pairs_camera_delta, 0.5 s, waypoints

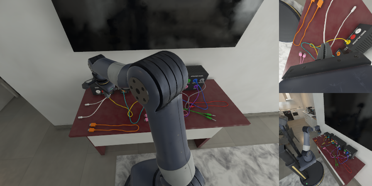R -187 14 655, -6 60 79, -79 -52 33, 3. Base. Head -6 46. Camera 676, 0 -70 -72

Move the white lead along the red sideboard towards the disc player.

position x=+118 y=+110 z=+68 rotation rx=-3.8 ry=+3.7 rz=-3.9 grip=-3 | base forward=+0 left=+0 turn_left=+0.0
